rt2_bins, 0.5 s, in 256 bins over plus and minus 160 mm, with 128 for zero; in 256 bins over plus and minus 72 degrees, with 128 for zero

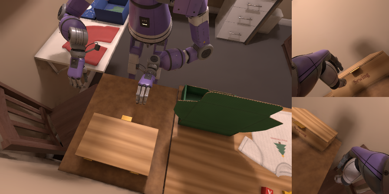R 401 -224 902, 7 0 -100, 100 0 7, 22, tips 15 28 124, 21 65 125, 4 65 125, -12 66 122. L 422 73 896, 79 -2 -61, -61 1 -79, 26, tips 15 -27 124, 21 -67 125, 4 -68 125, -13 -68 121. Base. Camera 733 158 1527, -47 -8 -88, -24 97 3

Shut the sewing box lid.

0 128 128 128 128 128 128 196 128 128 128 128 128 128 128 128 128 128 128 128 125 130 130 129 130 128 186 128 128 128 128 128 128 128 128 128 128 128 128 128 128 128
